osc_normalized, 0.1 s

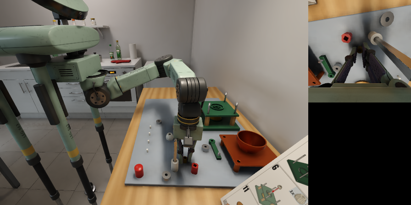R 622 -259 41, 0 0 -100, -99 13 -1, 14. Base. Camera 551 -617 429, -7 89 -45, 100 6 -4

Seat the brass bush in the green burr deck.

[0.013, 0.006, 0.047, 0.000, 0.000, 0.000, 0.85, 0.000, 0.000, 0.000]
